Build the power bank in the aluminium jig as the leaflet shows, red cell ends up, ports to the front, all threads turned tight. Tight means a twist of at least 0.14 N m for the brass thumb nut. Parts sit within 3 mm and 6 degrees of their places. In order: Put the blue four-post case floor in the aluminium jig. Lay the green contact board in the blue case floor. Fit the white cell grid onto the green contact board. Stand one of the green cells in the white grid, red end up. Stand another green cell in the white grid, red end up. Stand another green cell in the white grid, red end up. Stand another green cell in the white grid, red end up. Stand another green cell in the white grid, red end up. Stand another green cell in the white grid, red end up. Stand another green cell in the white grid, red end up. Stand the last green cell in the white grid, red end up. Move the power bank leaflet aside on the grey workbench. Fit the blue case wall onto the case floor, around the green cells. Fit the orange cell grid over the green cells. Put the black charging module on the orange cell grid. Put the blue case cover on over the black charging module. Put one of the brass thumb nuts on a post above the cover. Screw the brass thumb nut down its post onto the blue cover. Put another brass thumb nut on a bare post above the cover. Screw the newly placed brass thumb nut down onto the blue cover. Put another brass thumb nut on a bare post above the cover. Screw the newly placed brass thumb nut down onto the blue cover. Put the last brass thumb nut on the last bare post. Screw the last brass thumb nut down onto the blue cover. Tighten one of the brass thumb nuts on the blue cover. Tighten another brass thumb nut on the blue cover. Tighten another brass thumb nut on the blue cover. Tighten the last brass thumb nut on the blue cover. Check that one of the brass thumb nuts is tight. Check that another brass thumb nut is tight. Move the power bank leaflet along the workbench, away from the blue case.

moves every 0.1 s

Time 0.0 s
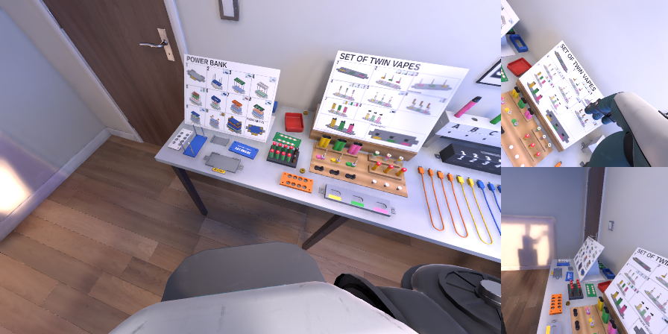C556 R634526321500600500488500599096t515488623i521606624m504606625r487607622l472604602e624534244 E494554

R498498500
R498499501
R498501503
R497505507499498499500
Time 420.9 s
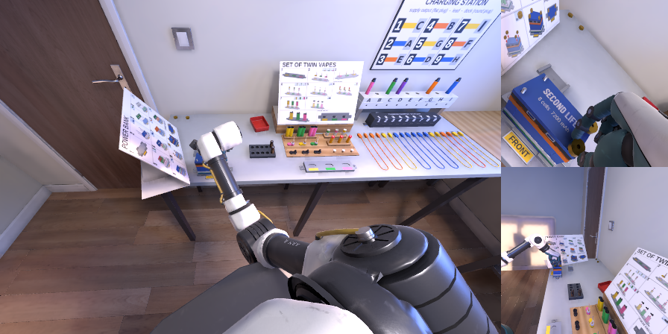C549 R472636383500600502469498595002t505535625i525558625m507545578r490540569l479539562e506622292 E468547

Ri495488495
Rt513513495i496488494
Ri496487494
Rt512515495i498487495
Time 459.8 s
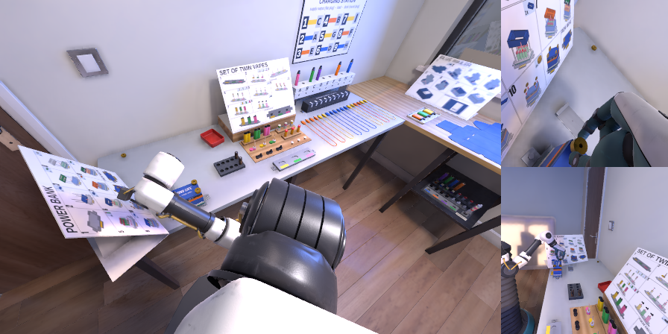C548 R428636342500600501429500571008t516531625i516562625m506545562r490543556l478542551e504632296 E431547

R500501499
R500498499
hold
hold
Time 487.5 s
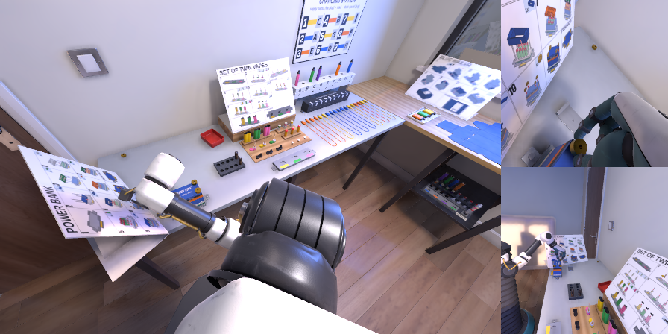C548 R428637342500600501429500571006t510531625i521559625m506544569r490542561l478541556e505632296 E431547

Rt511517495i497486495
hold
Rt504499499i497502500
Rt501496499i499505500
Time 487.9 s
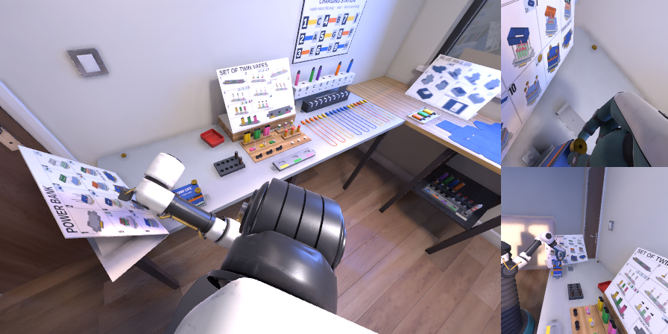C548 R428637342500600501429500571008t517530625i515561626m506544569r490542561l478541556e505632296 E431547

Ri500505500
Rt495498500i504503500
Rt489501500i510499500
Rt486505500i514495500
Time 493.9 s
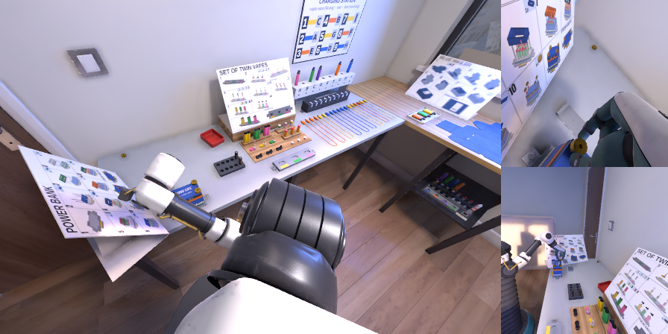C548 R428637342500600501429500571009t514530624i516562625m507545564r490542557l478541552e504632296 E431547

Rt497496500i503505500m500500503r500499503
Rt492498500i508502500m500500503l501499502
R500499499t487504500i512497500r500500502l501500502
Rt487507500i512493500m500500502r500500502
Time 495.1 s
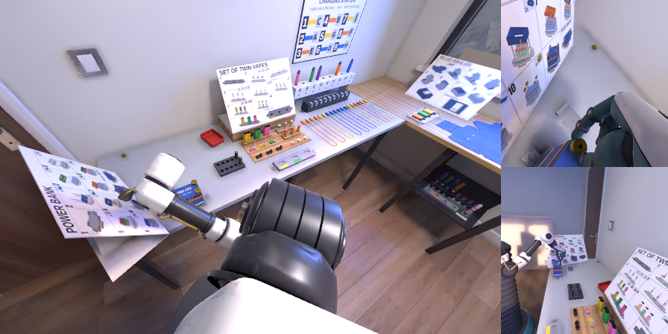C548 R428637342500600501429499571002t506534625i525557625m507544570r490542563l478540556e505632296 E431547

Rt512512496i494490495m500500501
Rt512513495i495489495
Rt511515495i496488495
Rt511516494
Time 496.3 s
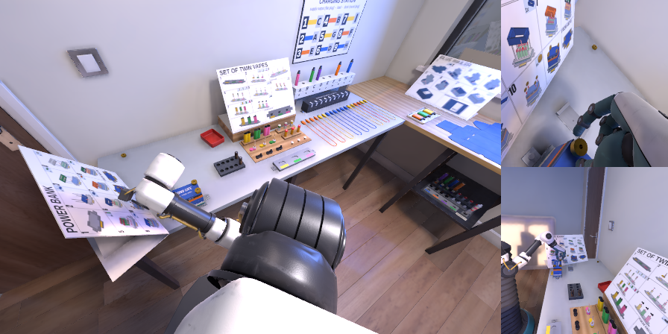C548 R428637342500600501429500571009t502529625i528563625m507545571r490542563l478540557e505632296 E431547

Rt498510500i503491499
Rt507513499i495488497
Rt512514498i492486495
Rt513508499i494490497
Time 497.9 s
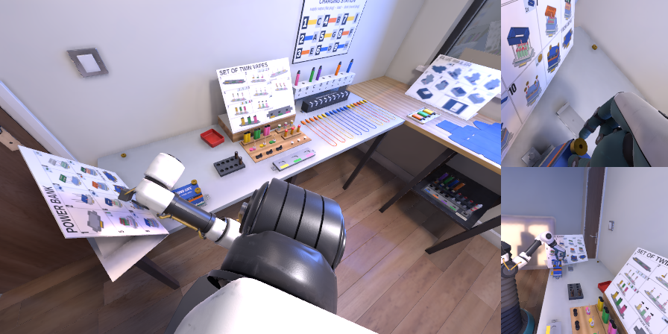C548 R428637342500600501429500571013t516527625i515565625m507545571r490542563l478540557e505632296 E431547

Rt490500500i509500500
Rt485505500i513495500
Rt486508500i512493500
Rt494509499i505492499
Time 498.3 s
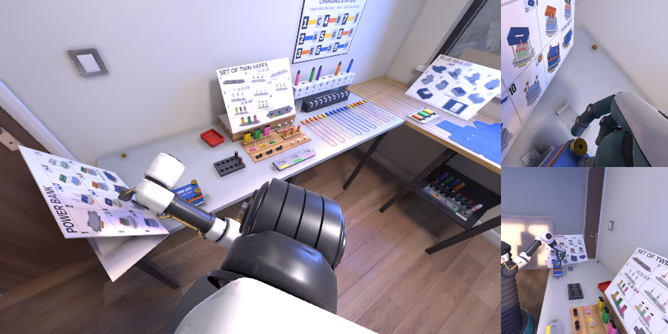C548 R428637342500600501429500571007t500531625i530561626m507545571r490542563l478540557e505632296 E431547

Rt505512499i498489498
Rt512514498i493486496
Rt514509499
hold
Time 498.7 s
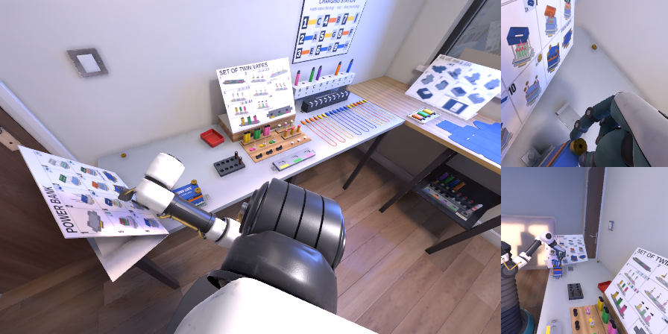C548 R428637342500600501430500571000t503536625i527556625m507545571r490542563l478540557e505632296 E431547

Ri495491496
Rt512509497i494490495
Rt513510497i494490495
Rt514511496i494490495
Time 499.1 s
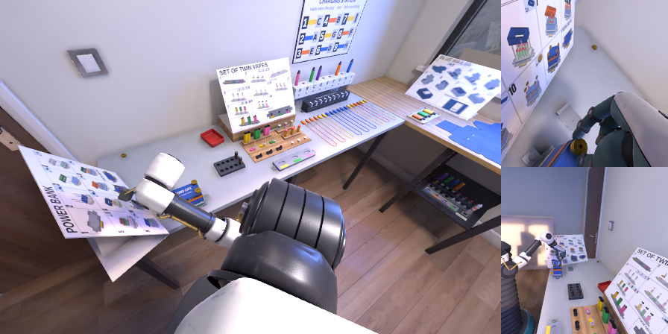C548 R428637342500600501429500571003t505534624i524558625m507545571r490542563l478540557e505632296 E431547

Rt514513495i495489495
Ri496488495
hold
Rt504500500i497502500
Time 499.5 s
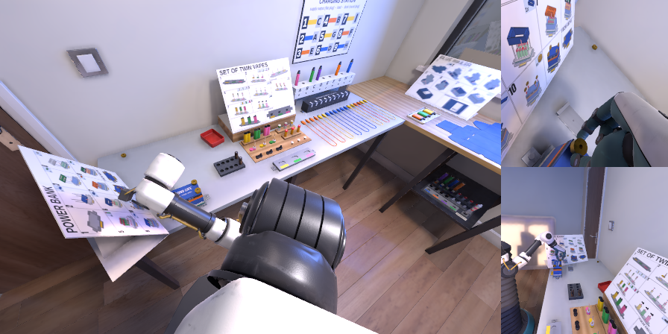C548 R428637342500600501429500571007t514530625i517560625m507545571r490542563l478540557e505632296 E431547

Rt502498500i497504500
Rt502496500i498506500
Rt499496500i500505500
Rt493498500i507502500
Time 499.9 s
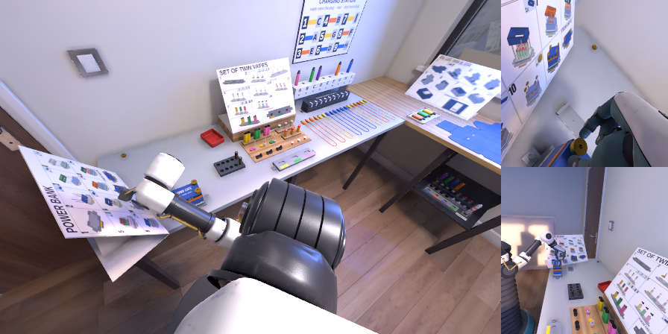C548 R428637342500600501429500571014t515527625i515566625m507545571r490542563l478540557e505632296 E431547

Rt487503500i512497500
Rt486507500i514493500
Rt491509500i509492500
Rt500511499i501490498
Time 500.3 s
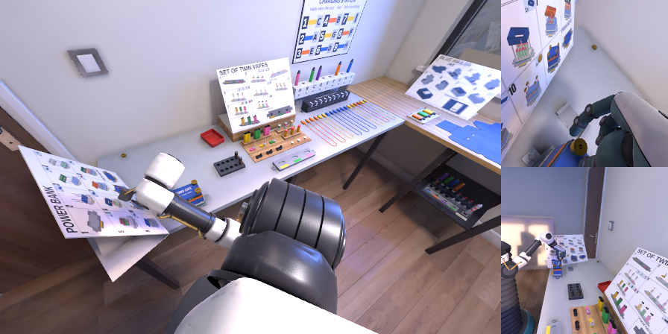C548 R428637342500600501429500571004t500533625i531559625m507545571r490542563l478540557e505632296 E431547

Rt509514498i494487496
Rt512514497i492486495
Rt513508499i494491497
hold
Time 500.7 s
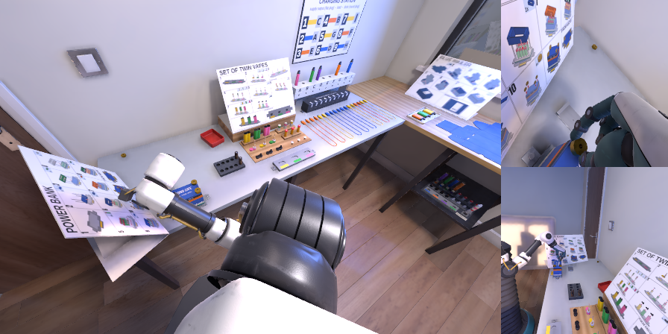C548 R428637342500600501430500571000t504536624i527556625m507545571r490542563l478540557e505632296 E431547

Rt513508498i495491496
Rt513510497i494490495
Rt513511496i494490495
Rt513513496i494489495
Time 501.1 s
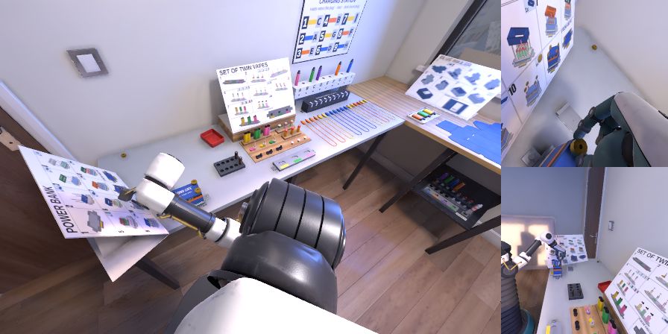C548 R428637342500600501429500571005t507532625i522559625m507545571r490542563l478540557e505632296 E431547

Rt513514495
Ri497487495
Rt510517494
Rt503499499i498503500
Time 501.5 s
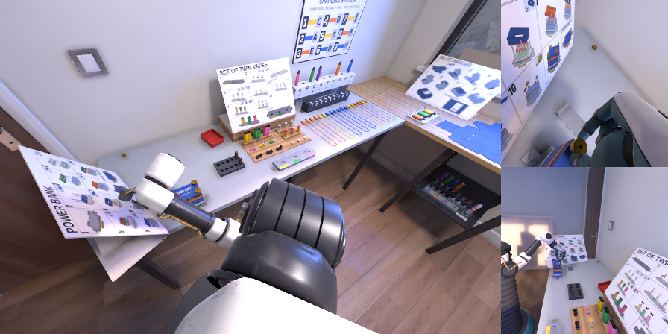C548 R428637342500600501429500571008t516530625i516560625m507545571r490542563l478540557e505632296 E431547

Rt501496499i498506500
Ri499506500
Rt495497500i504504500
Rt489501500i510499500
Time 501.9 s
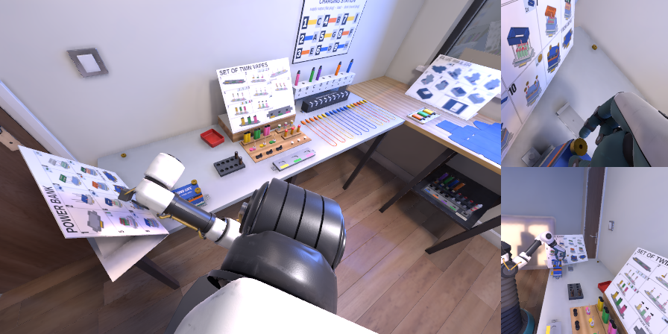C548 R428637342500600501429500571015t513526624i517566625m507545571r490542563l478540557e505632296 E431547

Rt485505500i514495500
Rt487508500i512493500
Rt496509500i504492499
Rt506512500i496488498
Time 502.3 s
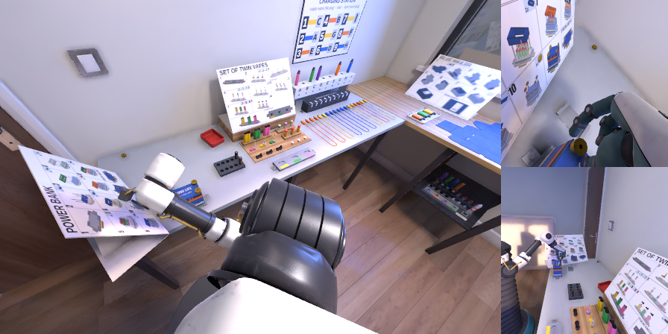C548 R428637342500600501429500571002t500534624i530558625m507545571r490542563l478540557e505632296 E431547

Rt512515499i492485496
Rt514509500i494490497
Rt513508499
Rt512509498i495491496
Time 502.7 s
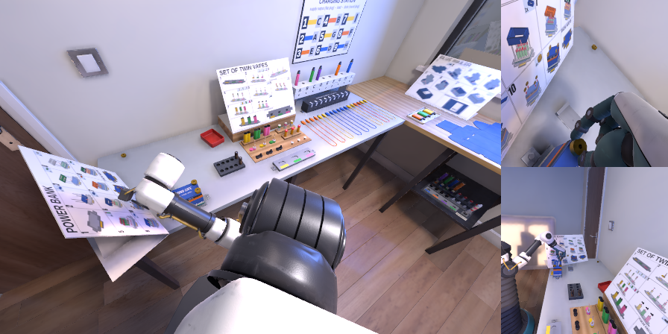C548 R428637342500600501430499571000t504535625i526556625m507545571r490542563l478540557e505632296 E431547

Rt513510497i495490495
Rt513511496i494490495
Ri494489495
Rt513514495
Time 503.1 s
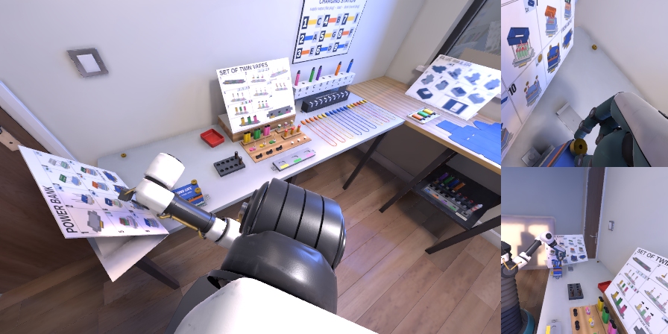C548 R428637342500600501429500571006t509531625i520559625m507545571r490542563l478540557e505632296 E431547

Ri497487495
hold
Rt504500499i497502500
Rt503497499i498505500
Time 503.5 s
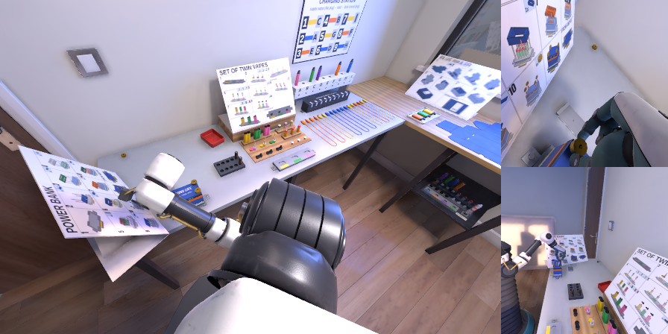C548 R428637342500600501429500571008t514530625i516561625m507545571r490542563l478540557e505632296 E431547

Rt502496500i498506500
Rt498497500i502504500
Rt491499500i507501500
Rt486504500i513497500
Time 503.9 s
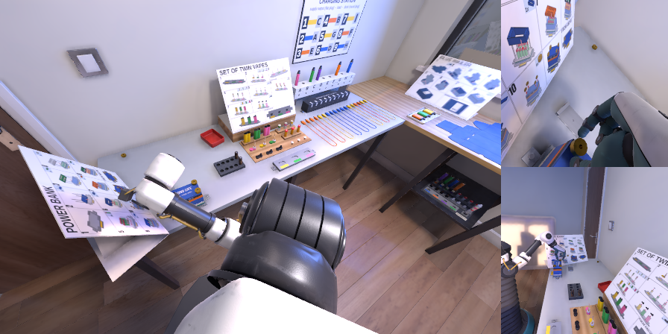C548 R428637342500600501429500571014t513526625i518566625m507545571r490542563l478540557e505632296 E431547

Rt486507500i513493500
Rt493509500i508492500
Rt502511499i499490498
Rt510514498i493486496
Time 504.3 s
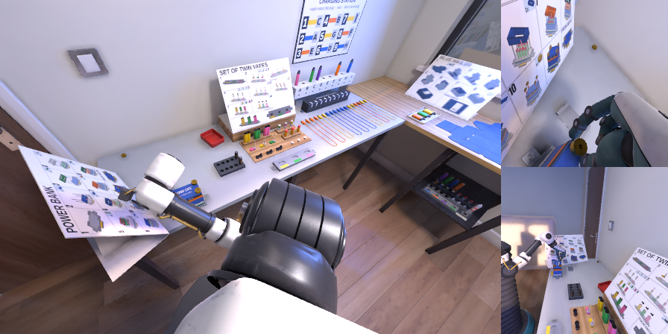C548 R428637342500600501429500571000t502536624i529556625m507545571r490542563l478540557e505632296 E431547

Rt512514498i492486495
Rt513508499i495491496
Ri495491496
Rt513509498i495491496
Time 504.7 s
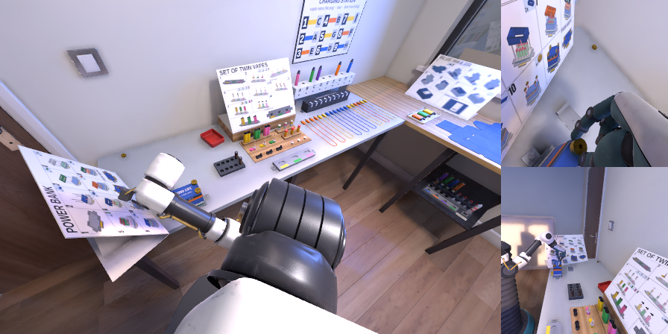C548 R428637342500600501429500571001t504535625i526556625m507545571r490542563l478540557e505632296 E431547

Rt513510497i494490496
Rt513512496i494490495
Rt513513495
Rt512515495i496488495
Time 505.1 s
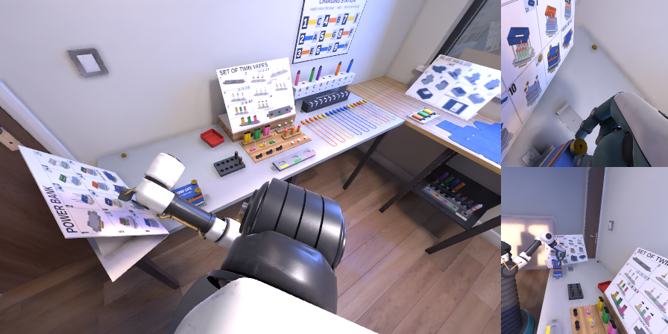C548 R428637342500600501429500571006t510531625i519560625m507545571r490542563l478540557e505632296 E431547

Rt511516495
hold
Rt503498499i498503500
Rt501495499i499506500
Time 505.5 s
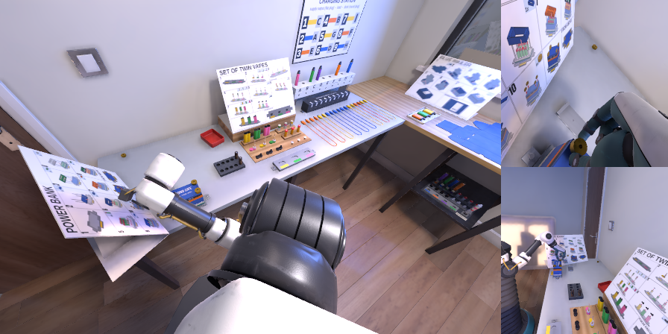C548 R428637342500600501429500571009t515529625i515562625m507545571r490542563l478540557e505632296 E431547

Rt499495500i500506500
Rt494498500i505503500
Rt488502500i511498500
Rt486507500i514494500
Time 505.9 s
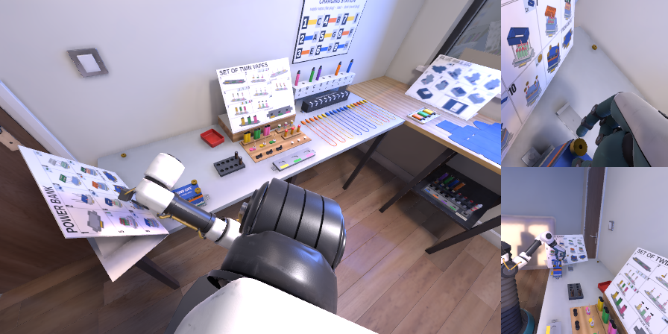C548 R428637342500600501429500571013t507527624i523565625m507545571r490542563l478540557e505632296 E431547

Rt489508500i510493500
Rt498510500i502491499
Rt507513499i495488497
Rt512515498i492485495
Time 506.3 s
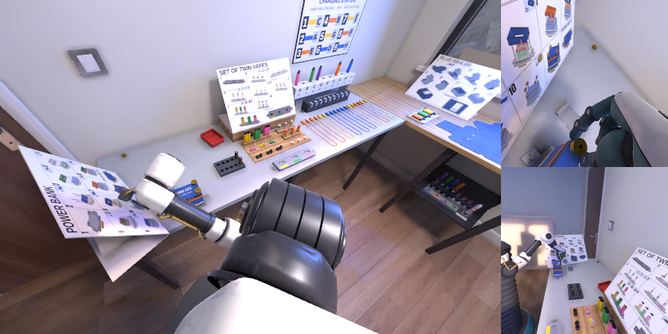C548 R428637342500600501429500571000t502536625i528556625m507545571r490542563l478540557e505632296 E431547

R500499499t513509499i494490497
Rt513508499
Rt513509498i496491496
Rt513510497i495490495
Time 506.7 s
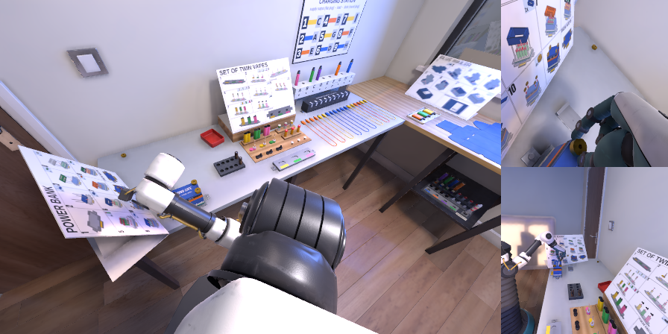C548 R428637342500600501429499571002t505534625i525557625m507545571r490542563l478540557e505632296 E431547

Rt513511496i495490495
Rt513512496i494489495
Rt512514495
Rt511515495i496487495
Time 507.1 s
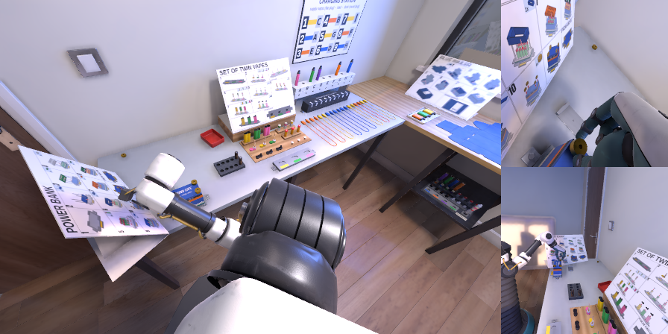C548 R428637342500600501429500571007t511531625i518560625m507545571r490542563l478540557e505632296 E431547

Rt510516494i499487495
Rt505499500i498503500
Rt503496500i499506500
Rt502496500i499506500
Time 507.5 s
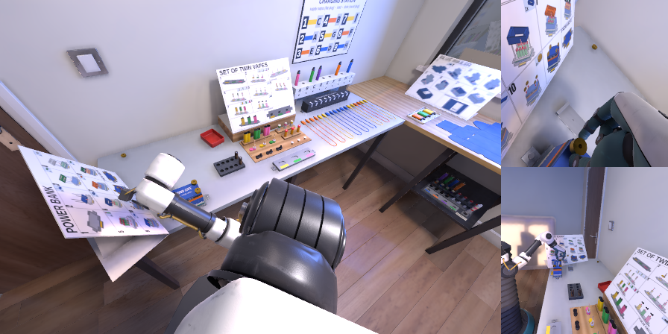C548 R428637342500600501429500571010t515529625i515563625m507545571r490542563l478540557e505632296 E431547

Rt497497500i503504500
Rt490500500i509500500
Rt485505500i513495500
Rt486507500i512493500
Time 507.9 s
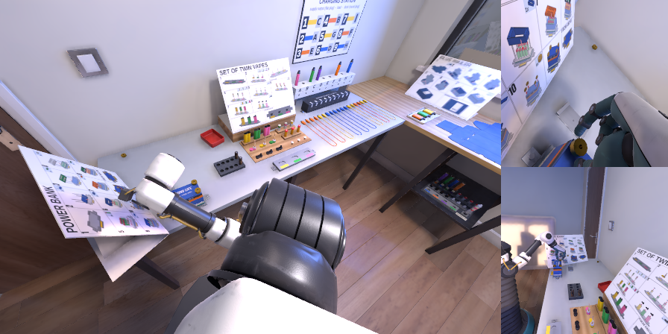C548 R428637342500600501429500571011t504529625i526564625m507545571r490542563l478540557e505632296 E431547

Rt494509500i506492500
Rt504512499i498489498
Rt512515498i493486496
Rt514509499i493489496
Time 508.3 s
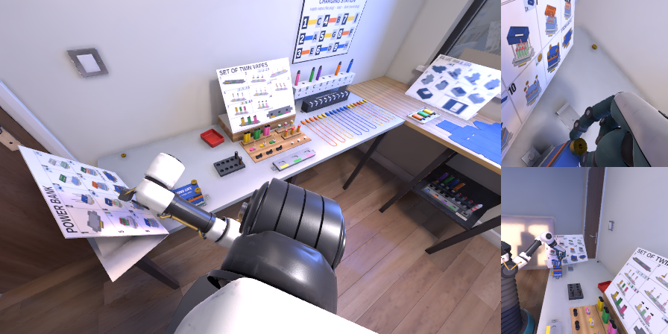C548 R428637342500600501430500571000t502537625i528556625m507545571r490542563l478540557e505632296 E431547

hold
Rt513508498
Ri495490495
Rt513511496i494490495
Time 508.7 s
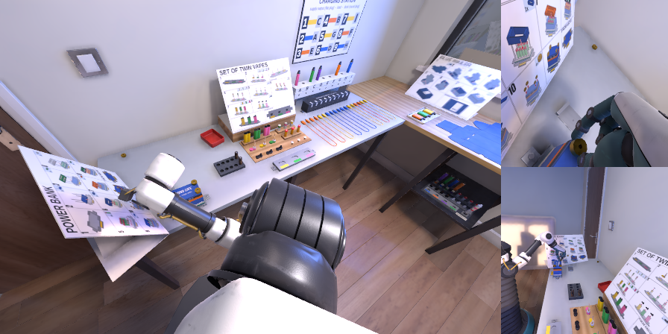C548 R428637342500600501429500571001t505534625i525557625m507545571r490542563l478540557e505632296 E431547

Rt513512496
Rt513513495i495489495
Rt513514495i496488495
Rt512515495
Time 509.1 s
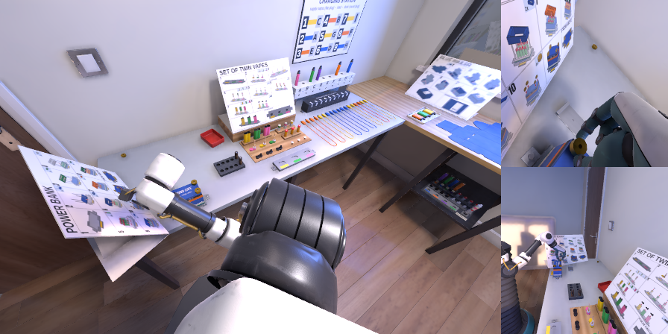C548 R428637342500600501429500571006t509531624i518560625m507545571r490542563l478540557e505632296 E431547

Rt506499500i497502500
Rt504497500i499504500
Rt503495500i499506500
Rt500496500i501504500
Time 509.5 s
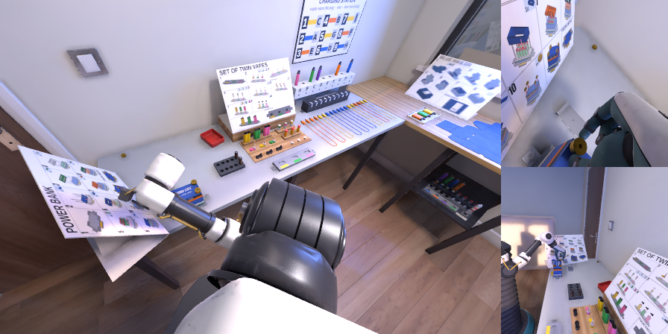C548 R428637342500600501429500571013t515527624i515565625m507545571r490542563l478540557e505632296 E431547

Rt493499500i506502500
R500499499t487503500i512497500
Rt486507500i514494500
Rt491509500i509492500
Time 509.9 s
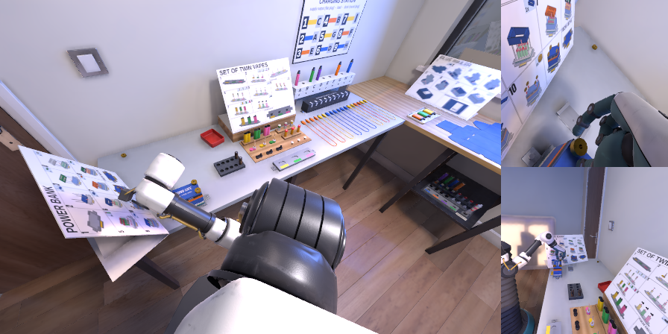C548 R428637342500600501429500571009t502530625i529562625m507545571r490542563l478540557e505632296 E431547

Rt500511500i501490499
Rt509514499i494487497
Rt512514498i492486495
Rt513508499i494490496
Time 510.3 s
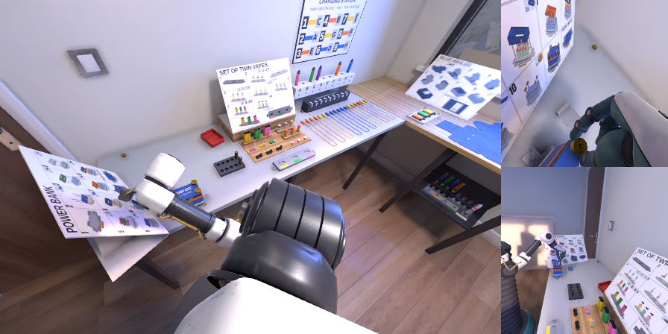C548 R428637342500600501429500571000t502537625i527556625m507545571r490542563l478540557e505632296 E431547

Rt513508499
Rt514508498i495490496
Rt514510497i494490495
Rt514511496
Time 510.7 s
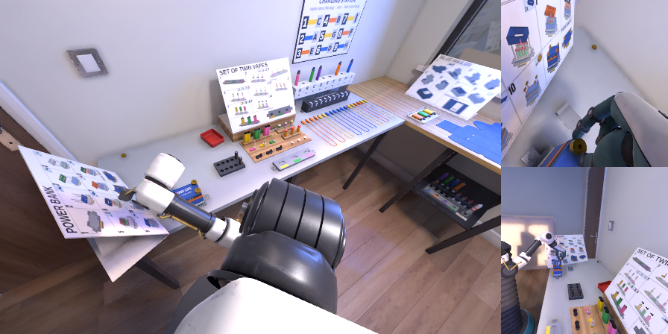C548 R428637342500600501429500571003t506534625i523559626m507545571r490542563l478540557e505632296 E431547

Rt513512495i494488494
Rt512513495
Rt511515495i497486495
Ri500486495
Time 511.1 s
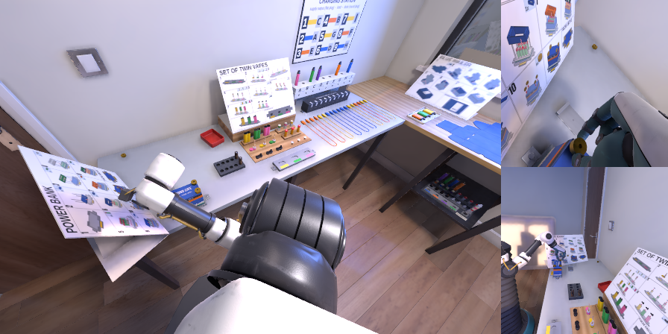C548 R428637342501600501429500571007t513531624i516561625m507545571r490542563l478540557e505632296 E431547

Rt504498500i498503500
Rt503495500i499505500
Rt501495500i499505500
Rt496497500i504503500
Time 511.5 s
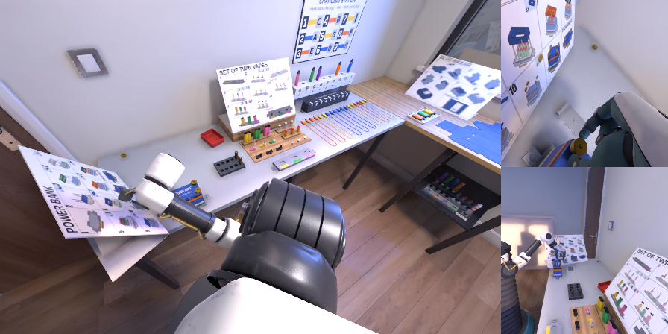C548 R428637342500600501429500571013t515527624i515566625m507545571r490542563l478540557e505632296 E431547

Rt489501500i510499500
Rt486505500i514495500
Rt487507500i511493500
Rt496509500i504492499
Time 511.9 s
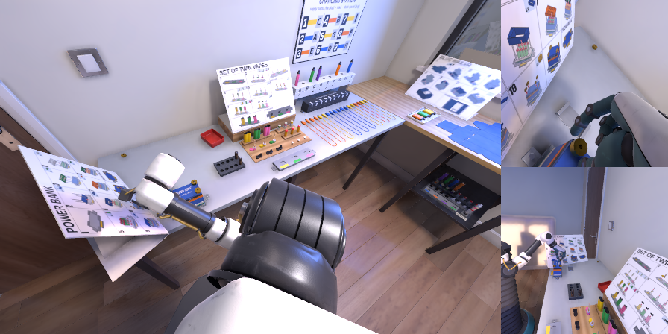C548 R428637342500600501429500571006t500531625i530561625m507545571r490542563l478540557e505632296 E431547

Rt505512499i496488497
Rt512515498i492485496
Rt514509499i494490497
hold
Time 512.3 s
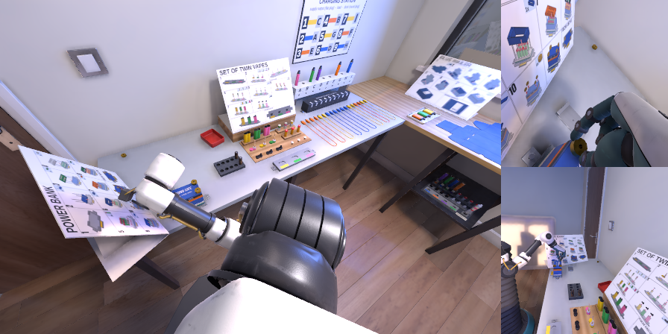C548 R428637342500600501429500571000t504536625i526556625m507545571r490542563l478540557e505632296 E431547

Rt513508498
Ri495491495
Rt512511496i494490494
Rt513512496i494489495
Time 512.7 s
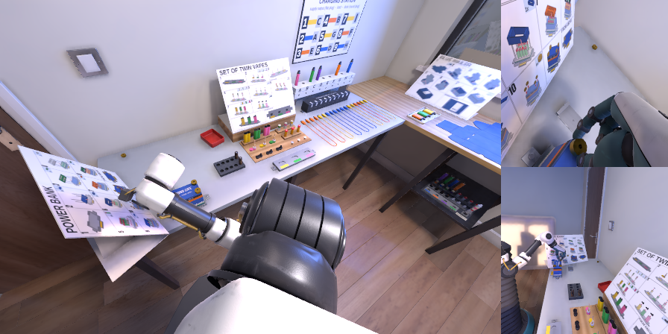C548 R428637342500600501429500571003t506534624i523558625m507545571r490542563l478540557e505632296 E431547

Rt513513495i495489495
Ri496488495
Rt512515495i498487495
Rt505499500i497502500
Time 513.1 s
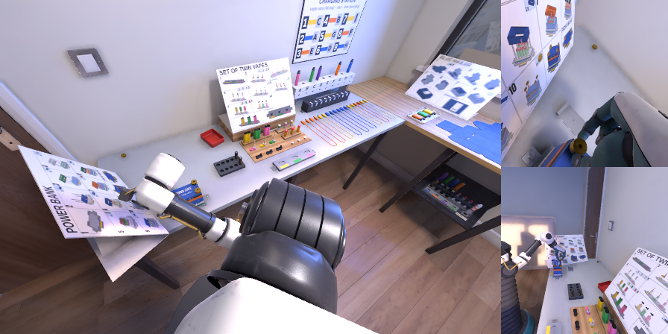C548 R428637342500600501429500571007t513531625i516561625m507545571r490542563l478540557e505632296 E431547

Rt504496500i499505501
Rt503495500i499506500
Rt499497500i502504500
Rt492499500i508501500
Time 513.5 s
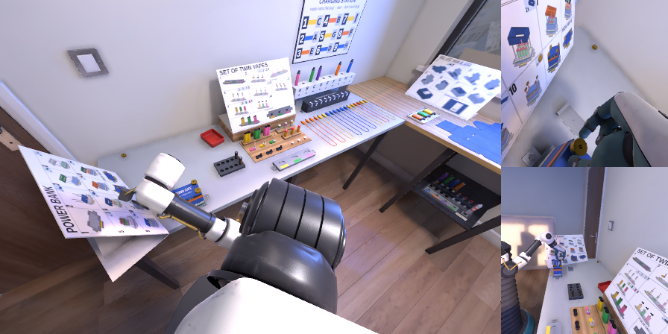C548 R428637342500600501429500571014t515526625i517566625m507545571r490542563l478540557e505632296 E431547

Rt486504500i513497500
Rt485507500i513493500
Rt492509500i507492500
Rt502511499i499489498
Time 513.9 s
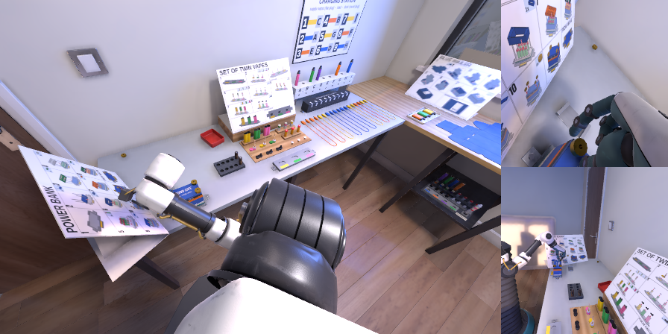C548 R428637342500600501429500571004t500533625i530559626m507545571r490542563l478540557e505632296 E431547

Rt510514498i493486496
Rt512514498i492486495
Rt513508499i494491496
Ri495491496
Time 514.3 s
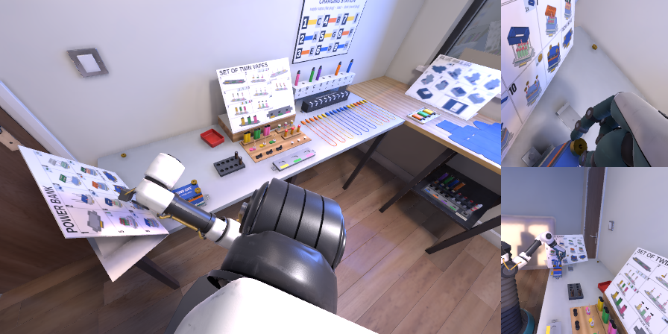C548 R428637342500600501429500571000t503536625i526556625m507545571r490542563l478540557e505632296 E431547

Rt513508498i495491496
Rt513510497
Rt514511496i495490495
Ri495489495
